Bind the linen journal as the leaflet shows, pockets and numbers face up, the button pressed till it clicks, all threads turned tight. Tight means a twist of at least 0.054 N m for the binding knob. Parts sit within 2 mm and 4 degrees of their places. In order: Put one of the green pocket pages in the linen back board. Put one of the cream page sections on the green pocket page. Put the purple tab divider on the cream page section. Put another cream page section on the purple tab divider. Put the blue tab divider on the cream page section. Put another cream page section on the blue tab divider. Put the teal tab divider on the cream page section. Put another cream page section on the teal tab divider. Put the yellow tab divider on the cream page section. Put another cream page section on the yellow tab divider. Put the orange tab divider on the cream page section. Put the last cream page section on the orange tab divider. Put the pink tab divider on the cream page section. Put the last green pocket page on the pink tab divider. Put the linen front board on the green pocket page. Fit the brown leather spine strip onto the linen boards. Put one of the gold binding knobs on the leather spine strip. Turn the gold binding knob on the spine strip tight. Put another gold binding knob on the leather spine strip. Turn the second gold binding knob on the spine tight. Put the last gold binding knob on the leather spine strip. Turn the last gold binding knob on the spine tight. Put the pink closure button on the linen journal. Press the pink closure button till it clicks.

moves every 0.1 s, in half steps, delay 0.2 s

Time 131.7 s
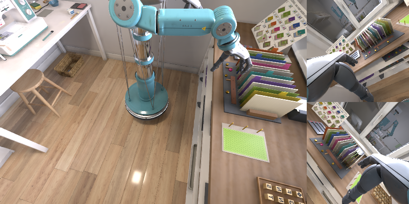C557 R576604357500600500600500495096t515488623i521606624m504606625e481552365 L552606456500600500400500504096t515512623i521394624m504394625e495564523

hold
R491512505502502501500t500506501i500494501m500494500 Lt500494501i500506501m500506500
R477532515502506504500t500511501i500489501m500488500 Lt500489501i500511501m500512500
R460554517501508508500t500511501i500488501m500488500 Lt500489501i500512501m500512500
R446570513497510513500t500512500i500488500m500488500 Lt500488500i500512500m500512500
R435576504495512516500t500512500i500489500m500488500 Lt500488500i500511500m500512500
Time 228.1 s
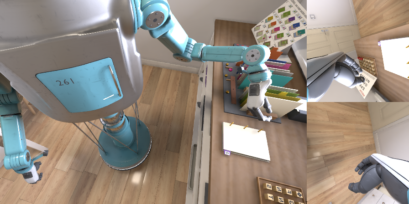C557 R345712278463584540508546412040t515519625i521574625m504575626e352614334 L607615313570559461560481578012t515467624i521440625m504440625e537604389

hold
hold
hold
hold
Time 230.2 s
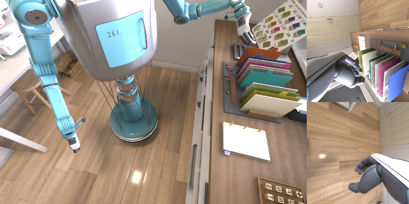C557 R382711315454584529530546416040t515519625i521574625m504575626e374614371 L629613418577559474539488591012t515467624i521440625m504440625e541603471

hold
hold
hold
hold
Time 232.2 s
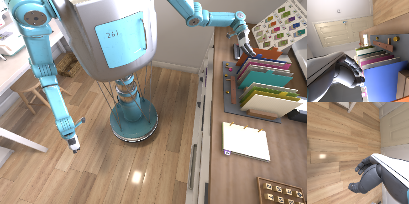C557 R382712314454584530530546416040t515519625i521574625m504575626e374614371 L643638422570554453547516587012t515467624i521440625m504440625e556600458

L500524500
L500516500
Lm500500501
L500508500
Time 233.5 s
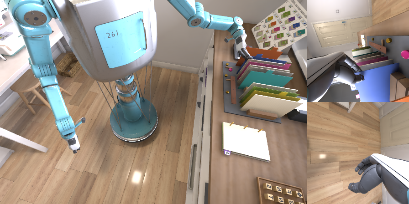C557 R382712314454584530530546416040t515519625i521574625m504575626e374614371 L643643422570554453547516587000t515462625i521447626m504447626e557599457

Lt503475489i499516492m501508496
hold
Li500517492m501508496
hold
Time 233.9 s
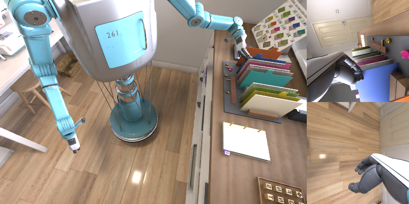C557 R382712314454584530530546416040t515519625i521574625m504575626e374614371 L643643422570554453547516587000t515459623i520448625m504448625e557599457

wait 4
L500500497
hold
hold
L500486500503496500500
L498472499507490498500
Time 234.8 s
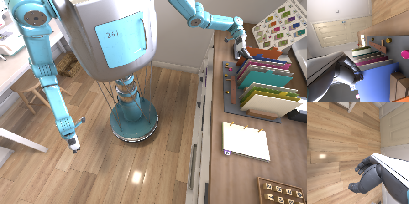C557 R382712314454584530530546416040t515519625i521574625m504575626e374614371 L643643422570554453547515587000t514459623i518449625m505448625e557599456

L498468496513482497500
L497470495517474495500
L497462495518472494500
L497446495515476494500
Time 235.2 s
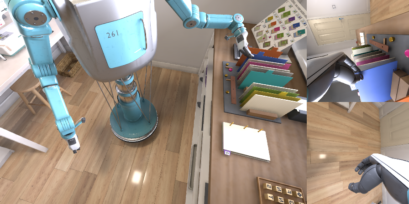C557 R382712314454584530530546416040t515519625i521574625m504575626e374614371 L643639422573556461540510591000t514459623i518449625m505448625e551603459

L498420496507486495500
L500400497
L503390500
L501390498
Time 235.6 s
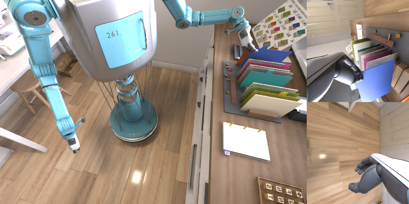C557 R382712314454584530530546416040t515519625i521574625m504575626e374614371 L643624422581556481524499597000t515459624i518449625m505448625e544604466

L500390500
L496394499501500498500
L471408497510498498500
L444428493520498498500
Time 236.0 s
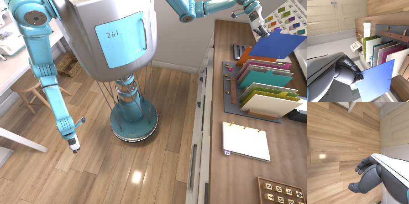C557 R382712314454584530530546416040t515519625i521574625m504575626e374614371 L643603422581556481524499597000t515459624i518449625m505448625e549598470

L418450490527498496500
L402466487532498495500
L395474486535496495500e485492521
L396478488535496495500
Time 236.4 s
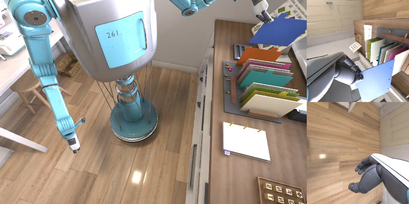C557 R382712314454584530530546416040t515519625i521574625m504575626e374614371 L632586421582556489522486596000t514459624i518449625m505448625e549593476

L415484490528498497500
L438488493520498498500
L467494496511500499500
L490500500
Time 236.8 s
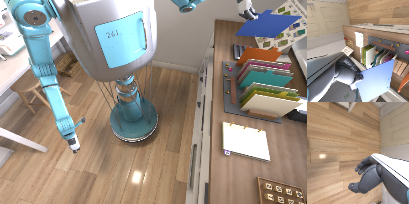C557 R382712314454584530530546416040t515519625i521574625m504575626e374613371 L611581418584554505519462591000t515459624i518449625m505448625e548591480

hold
L500500500
B501499499
B505495496
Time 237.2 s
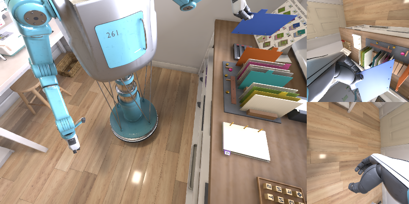C557 R382712314454584530530546416040t515519625i521574625m504575626e374613371 L607581418585553508518458589000t515459624i518449625m505448625e548589481

Lt503477489i502518492 B513487489
B523478481
B531470473
L499500494i500516492 B537463468
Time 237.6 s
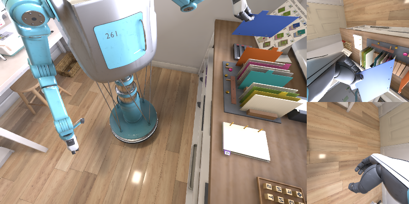C557 R380711312454584530529546416040t515519625i521574625m504575626e373613369 L606581413585553506520458589000t515459624i518449625m505448625e549589475

B541459465
Li499513494 B542457464
Li497507497m499509495 B542458464
B539461466
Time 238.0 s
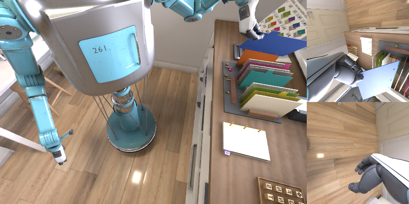C557 R367712297458584534520546414040t515519625i521574625m504575626e366613354 L602581375585553498528458586000t515460624i524451625m505448625e551589444

Li498511495m500508496 B534465469
Li498513494m501506497 B528471475
B521480482
B512489490
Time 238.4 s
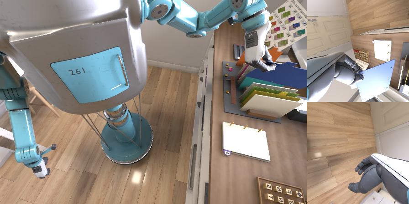C557 R349712281462584539510546412040t515519625i521574625m504575626e353613337 L591581331584553488538457582000t515459623i522449625m503448625e548589402

hold
hold
hold
hold
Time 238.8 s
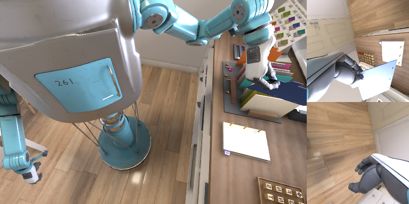C557 R344712278463584540508546412040t515519625i521574625m504575626e352613334 L588581321584553486540458581000t515459623i523449625m503448625e547589397

hold
hold
hold
L493524486508500496500
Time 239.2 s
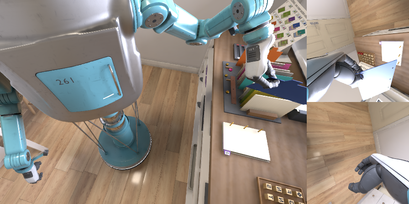C557 R345712278463584540508546412040t515519625i521574625m504575626e352613334 L588581322584553486540458581000t515459623i523449625m503448625e547589397

L487552471516498493500
L480576461523498491500
L477588453527498489500
L477590453529498490500
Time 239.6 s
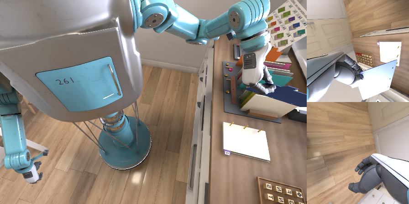C557 R344712278463584540508546412040t515519625i521574625m504575626e352613334 L587586319585552490539452579000t515459623i523449625m503448625e548588397

L480588455527498489500t503477490m501508496e546468453
L482588459527498489500e529500439
L482586462526498490500e507538428
L482590459526498490500e488558423
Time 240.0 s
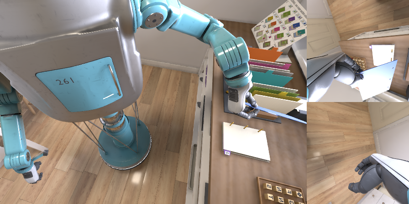C557 R345712278463584540508546412040t515519625i521574625m504575626e352613334 L582607308590544503531431565000t515459623i523449625m503448625e558582387

L480598458529498490500e476566419
L479600457530498488500e463566418
L480604458530498488500
L483604460530500488500
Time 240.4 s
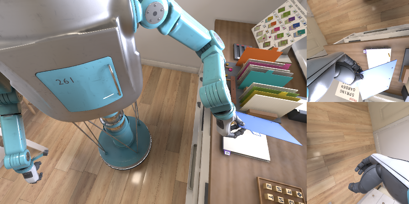C557 R344712278463584540508546412040t515519625i521574625m504575626e352613334 L579627300593534514523417550000t515459624i523449625m503448625e553596369

L488606467530500488500
L492598475527498489500
L495580483522498492500
L499556492515500497500
